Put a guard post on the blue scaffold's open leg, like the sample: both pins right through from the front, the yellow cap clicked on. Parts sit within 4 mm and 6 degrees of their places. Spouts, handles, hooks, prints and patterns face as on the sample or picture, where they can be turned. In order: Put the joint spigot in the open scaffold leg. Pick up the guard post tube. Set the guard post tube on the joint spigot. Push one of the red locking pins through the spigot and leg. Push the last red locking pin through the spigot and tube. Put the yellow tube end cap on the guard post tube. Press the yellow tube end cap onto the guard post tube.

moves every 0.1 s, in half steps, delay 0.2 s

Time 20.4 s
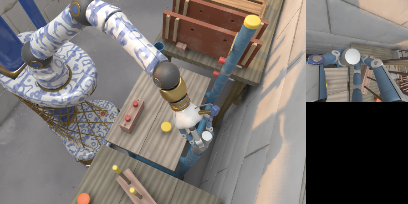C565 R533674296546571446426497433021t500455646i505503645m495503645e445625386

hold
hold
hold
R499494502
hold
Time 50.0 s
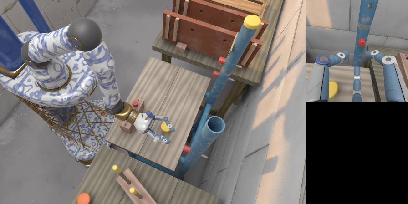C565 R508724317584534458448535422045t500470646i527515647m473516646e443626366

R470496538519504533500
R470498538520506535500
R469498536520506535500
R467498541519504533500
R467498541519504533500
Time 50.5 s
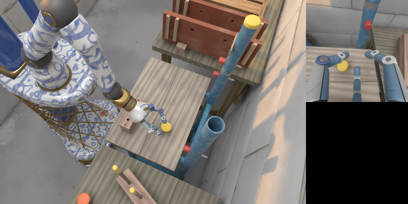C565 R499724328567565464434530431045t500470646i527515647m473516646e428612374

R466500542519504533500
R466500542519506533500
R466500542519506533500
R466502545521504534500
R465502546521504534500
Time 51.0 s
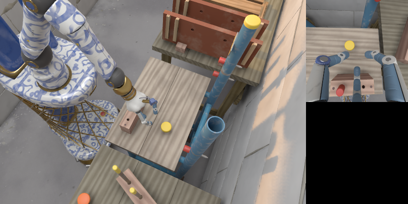C565 R489725340543587475424520439045t500470646i527515647m473516646e419606378

R465502546519506533500
R465502546519506533500
R466502545519504533500e505504494
R469502542519504530500e509506489
R475504532514504523500
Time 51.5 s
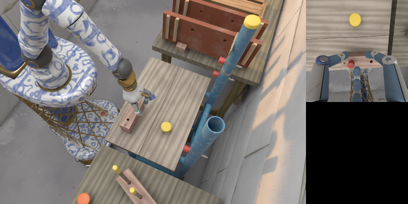C565 R478726354514599491417507445045t500470646i527515647m473516646e418605379

R483504522510502516500
R492502512505500510500
hold
hold
R500500500
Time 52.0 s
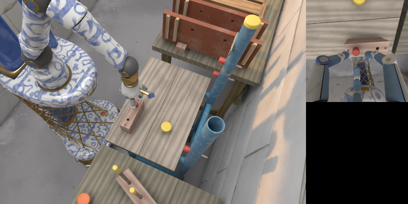C565 R474726359500600499416500446045t500470646i527515647m473516646e420606379

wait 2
R502526501
R503550503503500500500
R504554501
R503544500
R502526501
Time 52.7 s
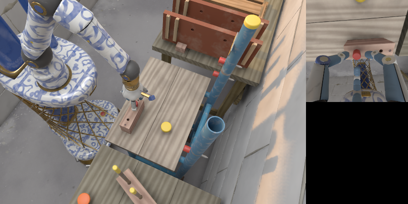C565 R475735360500600500416500446045t500470646i527515647m473516646e426610377

hold
hold
hold
Rt500505500i495497500m504497500
Rt500510500i490495500m509495500
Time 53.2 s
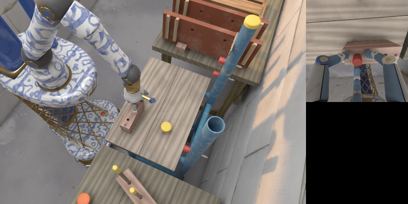C565 R475738360500600500416500446045t500470646i527515647m473516646e428611376

Rt500511500i489494500m510494500
Rt500511500i489494500m510494500
Rt500502499i496498498m504498498
Rt500510495i485492491m514492492
Rt500520489i474485481m526485482
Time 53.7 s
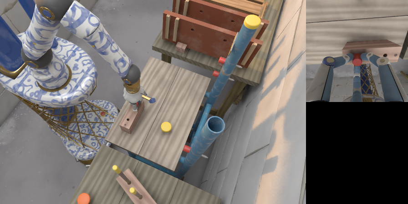C565 R475738360500600500416500446021t500482646i516509647m483510647e428611376

Rt500527484i468481474m532482475
Ri469482475
Ri469482476
Rm531482476
hold
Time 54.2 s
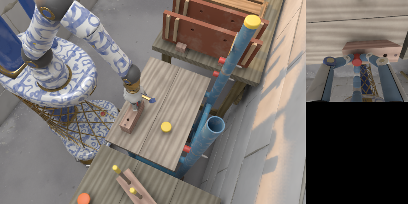C565 R475738360500600500416500446017t500484645i514508645m485509645e428611376

hold
R498474499
R498444499
R499418502
R501406498500500497500
R507418485495500488500
R514440475490500478500
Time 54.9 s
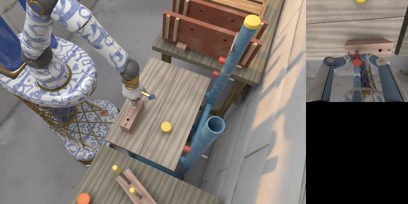C565 R475724360501600500416501446017t500484645i514508645m485509645e417604379

R519462469487500470500
R519478466486500467500
R519484463485500466500
R519486463485500466500
R519486466485500466500
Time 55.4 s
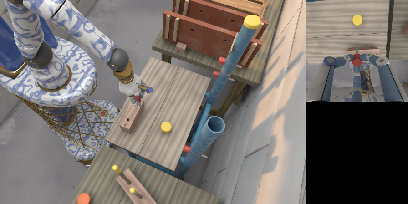C565 R480712352526596490418516445017t500484645i514508645m485509645e405600381

R519486466485500466500
R519486466485500466500
R519486463485500466500
R520486462483500464500
R520486465485500463500
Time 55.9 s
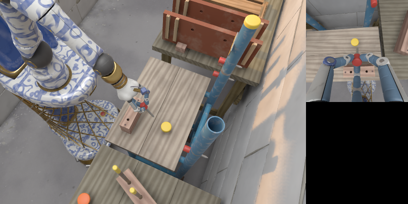C565 R486708342555580477426534442017t500484645i514508645m485509645e400599377

R522486469486500464500
R520486467486500464500
R520486465486500464500
R520488465486500464500
R521488463485500466500
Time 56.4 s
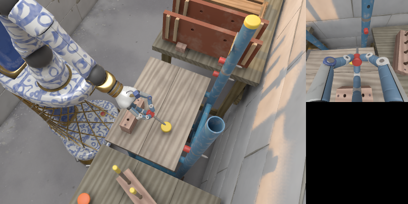C565 R492703331577554467439547436017t500484645i514508645m485509645e404602367

R521488463483500464500
R521488463485500463500e550542445
R523488462486500464500e549546447
R526488464485502466500e544550443
R526490464485502468500e542554446
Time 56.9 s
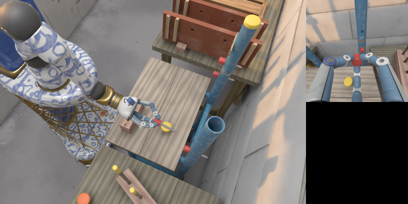C565 R498699321590521462457555429017t500484645i514508645m485509645e415611352

R533496468490500478500t500525484i470483477m530481476
R537502476495500488500
R523502486
hold
hold
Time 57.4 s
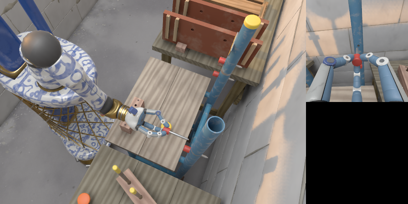C565 R507697313592499460467556424017t500484645i514508645m485509645e423621343

hold
hold
R505500491500496500500
R510502482500492500500
R514502481
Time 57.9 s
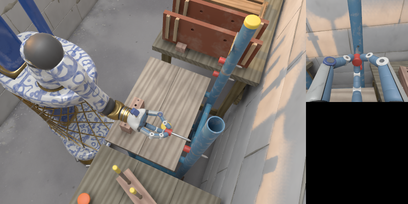C565 R508697312592499461468556424017t500484645i514508645m485509645e423622343

R519500487
R523500491
R528500490
R533498486
R539498486
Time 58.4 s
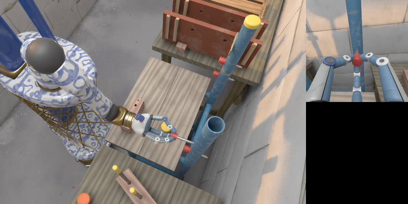C565 R513697308593499463470556423017t500484645i514508645m485509645e424624341

R543500484
R542500486499502502500
R536500489499506502500
R531500492500508500500
R518500494
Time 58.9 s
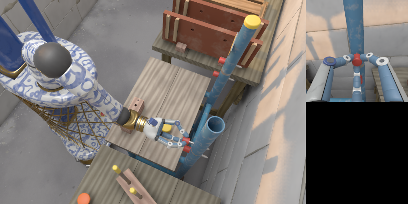C565 R524697304592499461468556423017t500484645i514508645m485509645e429628340

R506500500
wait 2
Rt500520489i476486485m524485484
Rt500507497i491495496m509494496
Rt500499500i501500500m499500500
Rt500499500i501500500m499500500
Rt500499499i501501499m499501499
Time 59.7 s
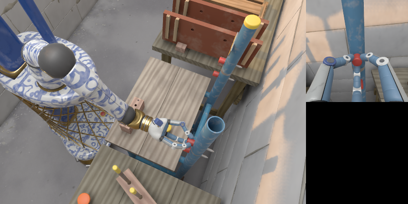C565 R527697303591499459467556424018t500483645i515509646m485509645e430629341

R500500500t500498499i501501499m499501499
Rt500494500i505503500m495503500
Rt500487501i512507500m489506501
Rt500482502i516509501m485508502
Rt500481501i517510501m483510501
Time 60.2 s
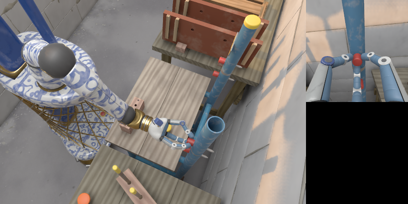C565 R527697303591499460467556424028t500478645i519511645m481511645e430629341

Rt500483501i515509501m484509501
Rt500489500
Rt500494500
hold
hold
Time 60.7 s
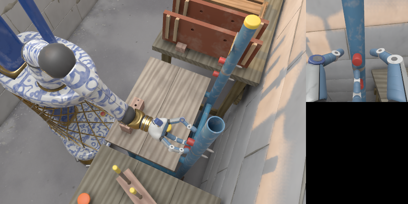C565 R527697303591499460467556424077t500453647i540523647m460523647e430629341

hold
R496500502
R478500510
R460502518503502500500
R452514525511502502500
R455528527522502506500
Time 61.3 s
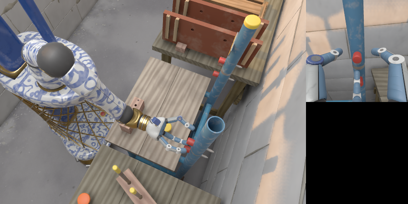C565 R522698305591499459466557425080t500452646i541524647m459524647e428627341

R469538523529504506500e492490506
R481544518533506508500e497496503
R487548518535504509500e497500497
R487548518535504509500
R486546522535504509500
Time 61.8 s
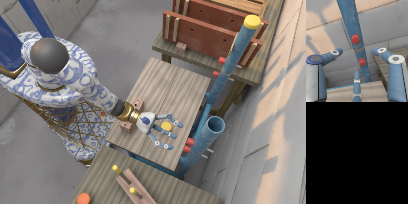C565 R514709311589516458460572444080t500452646i541524647m459524647e426625341

R488544526534506506500
R487544531534506506500
R485546535535504509500
R486544538535504509500
R487544542535504509500
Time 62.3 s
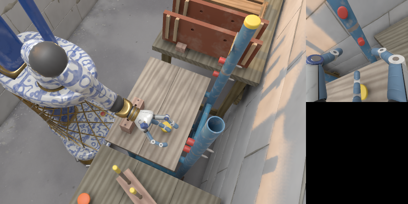C565 R510722319586535462453584472080t500452646i541524647m459524647e425626339

R488546548535504509500
R488544550533504508500
R488542548532504506500
R488540545530504508500
R491530535524502505500
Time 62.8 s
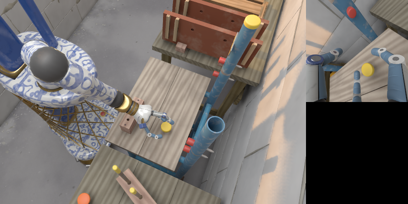C565 R507735332581552473447585501080t500452646i541524647m459524647e425629336

R495520524517502504500
R497512513
R499504504503500500500
hold
hold
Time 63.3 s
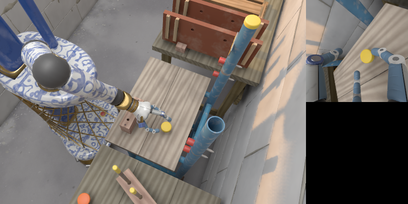C565 R505741338579558479444582514080t500452646i541524647m459524647e426632334

hold
R508512497
R517526493500498500500e520524496
R521536491e525534493
R522538493e523538488
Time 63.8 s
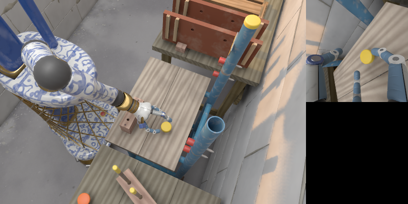C565 R507744337579557479444582513080t500452646i541524647m459524647e428634333

R518532494
R512524495
R507512498
hold
R500500500
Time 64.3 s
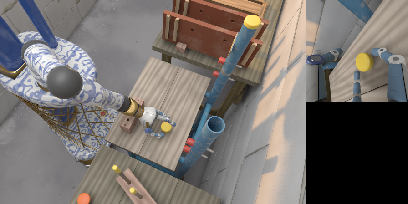C565 R511751336579557480444582513080t500452646i541524647m459524647e432642331

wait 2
Ri488493500m513492500
Ri493496503m507496503
Ri493496503m507496503
Ri493496502m508496502
Ri492495502m509495501
Ri490494501m510494500
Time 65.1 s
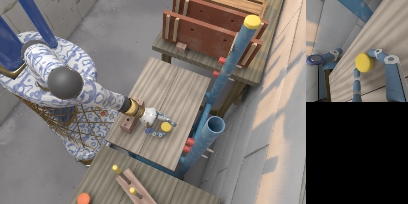C565 R511751336579557480444582513068t500452646i534520649m466519650e432642331

Ri491495501m510495500
Ri488496500m511496500
Ri486497499m513498500
Rm514498498
Rm515498498
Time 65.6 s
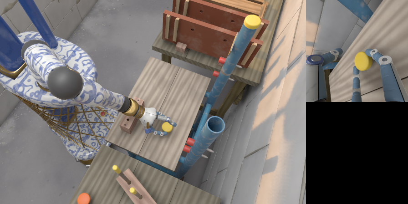C565 R511751336579557480444582513060t500452646i531515653m471514652e432642331

Rm515498497
R500496500
R500474500
R500448500
R502422501
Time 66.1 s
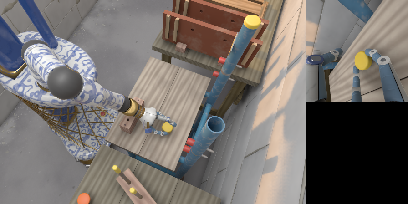C565 R511750336579558480444582513060t500452646i530515653m471514653e431640332

R507406504
R510396504e450424536
R512394505
R513394503500502500500
R513394506
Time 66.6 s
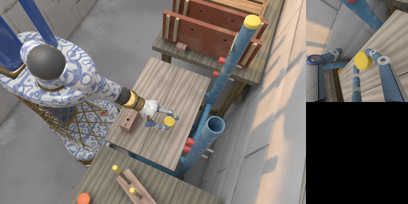C565 R513726337579558479444582513060t500452646i530515653m471514653e419620341

R515394507
R513394503
R514394502
R513396501499502502500
R515398495
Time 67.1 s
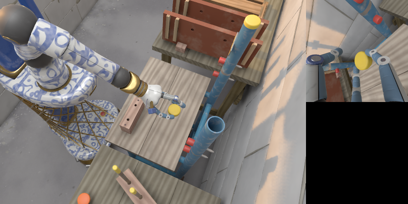C565 R516697338579558479444582514060t500452646i530515653m471514653e407605359

R518398489500502500500
R520398480
R524398476498502499500
R525400468
R524404460
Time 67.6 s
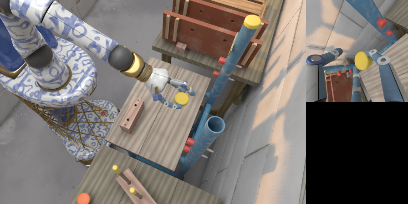C565 R521669336579558478444582515060t500452646i530515653m471514653e402600375

R525410450500504500500
R529414446
R531418440498502499500
R531424434498502499500e539520465
R531430431498504499500e544526459
